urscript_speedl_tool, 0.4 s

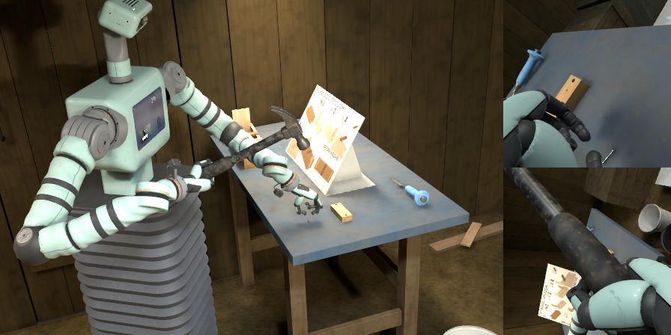R -164 596 1330, 15 -31 94, 76 64 9, 0, tips 33 55 80, 18 29 63, -2 28 60. L 107 951 1644, 0 100 0, -100 0 -4, 6, tips 15 -26 90, 15 -53 92, 6 -37 62. Base. Camera 973, -3 42 91, 100 8 0

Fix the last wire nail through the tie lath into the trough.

speedl(in_tool([0.000, 0.000, 0.000, 0.00, 0.00, 0.00]), a=5) # right
rq_move(255) # right
set_thumb([0.000, 0.000, 0.000]) # right
set_index([0.000, 0.000, 0.000]) # right
set_middle([0.000, 0.000, 0.000]) # right
speedl(in_tool([-0.005, 0.001, 0.021, 0.00, 0.00, -0.07]), a=5) # left
rq_move(236) # left
set_thumb([0.000, 0.000, 0.000]) # left
set_index([0.000, 0.000, 0.000]) # left
set_middle([0.000, 0.000, 0.000]) # left
set_base([0.000, 0.000, 0.000])
